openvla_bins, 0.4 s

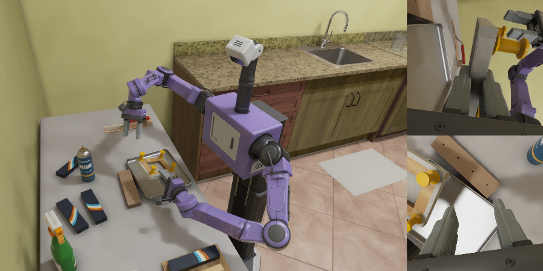R -321 -3 1315, -15 96 24, -97 -19 15, 48. L -179 168 1256, -58 -49 65, 28 -87 -41, 17. Base. Camera 987, 8 -82 -56

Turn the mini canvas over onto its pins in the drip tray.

111 96 197 125 162 151 130 124 120 141 66 96 193 27 128 128 128
